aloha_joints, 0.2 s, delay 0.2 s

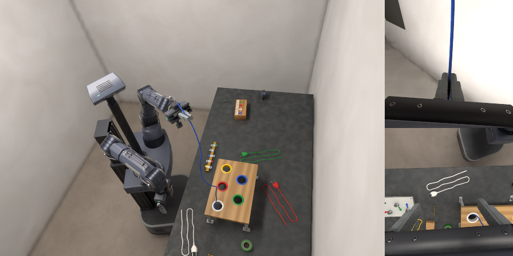R joints 37 -15 -4 92 -16 89 -27, 224 -479 1186, 0 0 -100, 26 97 0, 110. L joints -69 42 -11 42 -39 4 35, 408 -329 1603, 52 -77 36, 83 56 0, 4. Torso joints 537. Camera 518 -1100 2440, -9 65 -76, 99 -5 -15
[-1.203, 0.734, -0.199, 0.727, -0.678, 0.070, 0.611, 0.04, 0.644, -0.254, -0.067, 1.598, -0.280, 1.559, -0.477, 1.00, 0.537]

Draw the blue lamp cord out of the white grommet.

[-1.105, 0.724, 0.116, 0.570, -0.783, 0.216, 0.477, 0.00, 0.644, -0.253, -0.067, 1.597, -0.280, 1.559, -0.478, 1.00, 0.537]
